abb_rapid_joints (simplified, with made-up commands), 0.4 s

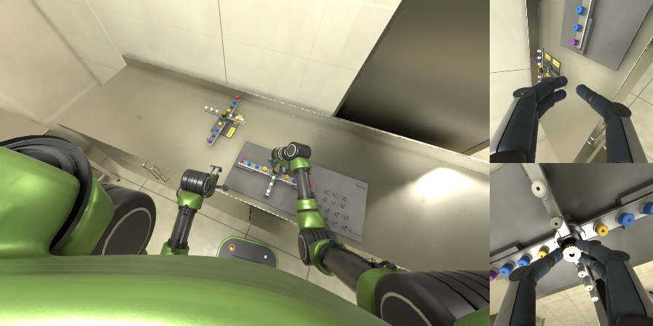R joints -16 10 86 28 -71 130, 540 -44 105, -3 -4 -100, -45 -89 5, 17, tips 0 -19 145, 12 14 146, -12 16 146. L joints 0 -30 136 0 -96 0, 394 221 212, 77 0 -64, -64 0 -77, 13, tips 0 16 145, 12 -14 146, -12 -14 146. Torso joints 824. Base. Camera 95 17 941, 46 12 -88, 24 -97 0
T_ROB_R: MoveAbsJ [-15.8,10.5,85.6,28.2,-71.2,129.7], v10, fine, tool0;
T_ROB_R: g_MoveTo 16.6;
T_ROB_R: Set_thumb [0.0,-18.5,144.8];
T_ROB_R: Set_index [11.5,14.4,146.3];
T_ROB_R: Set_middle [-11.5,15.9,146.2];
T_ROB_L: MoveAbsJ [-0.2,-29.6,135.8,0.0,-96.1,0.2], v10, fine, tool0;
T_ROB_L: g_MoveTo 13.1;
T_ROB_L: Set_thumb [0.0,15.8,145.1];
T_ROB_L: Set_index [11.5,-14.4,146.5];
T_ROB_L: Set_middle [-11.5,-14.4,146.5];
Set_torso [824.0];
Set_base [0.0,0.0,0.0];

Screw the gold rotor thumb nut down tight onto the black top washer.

T_ROB_R: MoveAbsJ [-16.4,9.7,86.5,25.5,-68.6,135.5], v30, fine, tool0;
T_ROB_R: g_MoveTo 2.1;
T_ROB_R: Set_thumb [0.0,-9.6,141.9];
T_ROB_R: Set_index [11.5,8.8,144.5];
T_ROB_R: Set_middle [-11.5,9.3,144.2];
T_ROB_L: g_MoveTo 13.4;
T_ROB_L: Set_thumb [0.0,16.1,145.1];
T_ROB_L: Set_index [11.5,-14.8,146.6];
T_ROB_L: Set_middle [-11.5,-14.8,146.6];
Set_base [-0.1,-0.1,0.0];
